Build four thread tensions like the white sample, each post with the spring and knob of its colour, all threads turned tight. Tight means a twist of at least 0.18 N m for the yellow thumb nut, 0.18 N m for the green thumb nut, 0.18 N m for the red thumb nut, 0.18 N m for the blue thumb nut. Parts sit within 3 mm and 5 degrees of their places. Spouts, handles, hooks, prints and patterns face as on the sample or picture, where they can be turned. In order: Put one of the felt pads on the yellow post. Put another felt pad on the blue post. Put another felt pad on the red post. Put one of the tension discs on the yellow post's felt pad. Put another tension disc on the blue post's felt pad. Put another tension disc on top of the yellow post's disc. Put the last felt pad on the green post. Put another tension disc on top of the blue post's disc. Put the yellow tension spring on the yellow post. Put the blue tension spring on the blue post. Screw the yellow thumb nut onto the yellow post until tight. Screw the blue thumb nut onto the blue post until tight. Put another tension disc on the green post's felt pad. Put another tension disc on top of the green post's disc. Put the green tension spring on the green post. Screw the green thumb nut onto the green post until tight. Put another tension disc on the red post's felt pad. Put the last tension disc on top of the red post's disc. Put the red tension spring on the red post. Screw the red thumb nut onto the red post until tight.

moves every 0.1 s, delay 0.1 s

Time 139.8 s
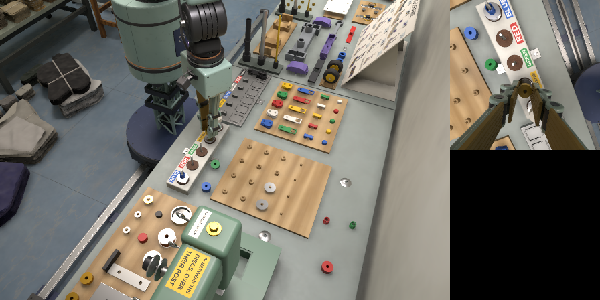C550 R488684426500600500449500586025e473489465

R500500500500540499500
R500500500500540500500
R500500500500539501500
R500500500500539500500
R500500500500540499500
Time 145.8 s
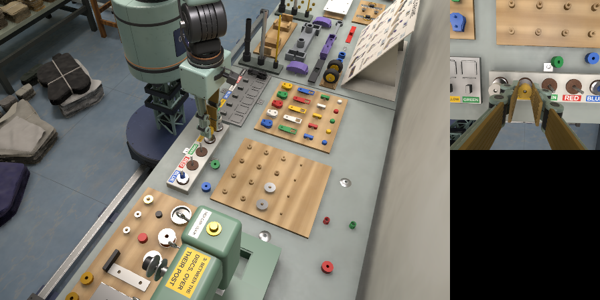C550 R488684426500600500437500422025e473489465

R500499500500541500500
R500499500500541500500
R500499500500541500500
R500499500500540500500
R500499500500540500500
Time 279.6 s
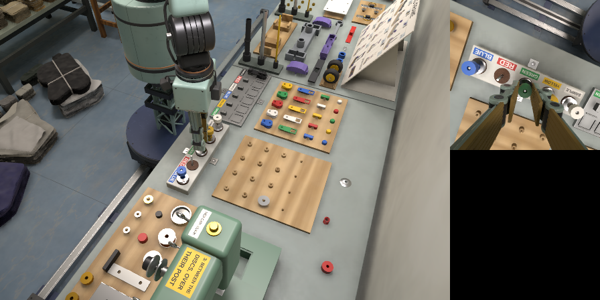C550 R482684413500600500516500599025e467492459

hold
hold
hold
R500498500
R501490500500499500500
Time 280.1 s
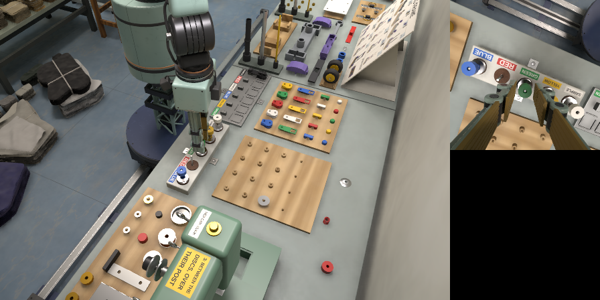C550 R482684413500600500517500599036e467492460

R506482499500496500500
R522483495500487500500
R539491490501478500500
R550499488501469501500
R553503488500464500500
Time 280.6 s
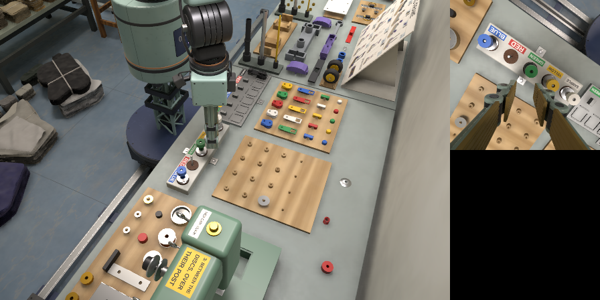C550 R497678410499600501485499599036e475491464

R552505489500463499500
R548507489500463498500
R546507489500463498500
R544507490499463498500
R543508490499462498500
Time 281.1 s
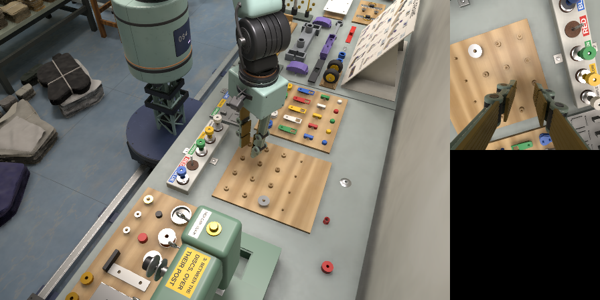C550 R523681404498600501425498566036e491500463

R542508490499462498500
R541508490500463498500
R541507490500463498500
R542508490499463498500
R542509490499463498500
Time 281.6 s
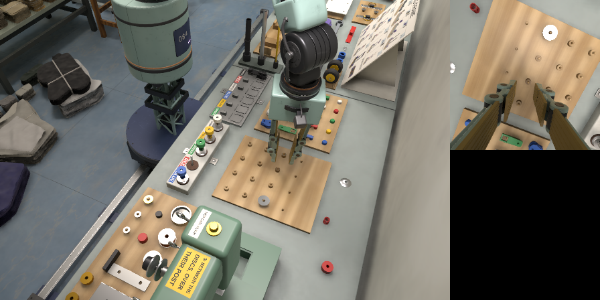C550 R543685400498600501400498508036e502508461

R544509490500463498500
R545509489500463498500
R547510489499463498500
R549511489499464498500
R550511489499467498500
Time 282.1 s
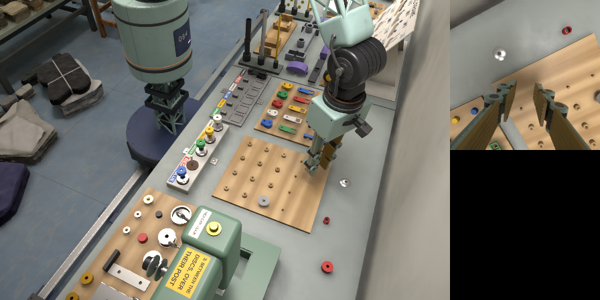C550 R568689394498600502419499441036e516521460

R547511489499471498500
R536510492499479498500
R523510494499488498500
R511505497
R504502499499499498500
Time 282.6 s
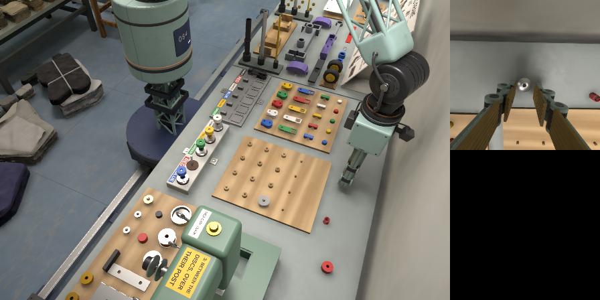C550 R587695390498600502449500414036e528537459

R500499500499500498500
hold
R500501500499501499493
R500505500
R500510501499500499500
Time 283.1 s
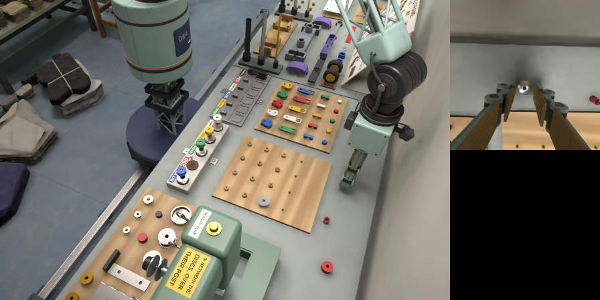C550 R587695390500600500449500414035e528536459

R500511500
R499507500
R500503500
R499502499
R496502493
